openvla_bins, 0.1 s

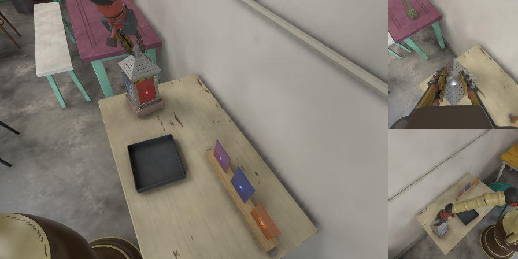R -223 -312 755, 3 13 99, 99 14 -4, 36. Camera 724, 5 -61 -79

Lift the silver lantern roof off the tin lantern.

143 132 127 121 127 133 50
